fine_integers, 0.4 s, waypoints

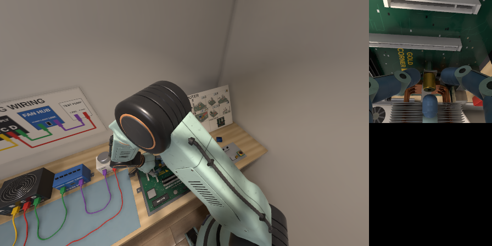R 391 145 53, 7 -49 -87, 90 -34 27, 28, tips 0 -21 146, 19 11 147, -20 11 146. Base. Camera 43 172 696, 63 -33 -70, -47 -88 0
39111,14546,5258,22280,14360,-2962,2825,0,-2148,14579,1904,1084,14651,-2018,1101,14630,0,0,0

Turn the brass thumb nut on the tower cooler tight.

39107,14502,5268,14304,23608,-5758,2898,0,-2189,14661,1929,1107,14649,-1921,1150,14682,-23,-5,1
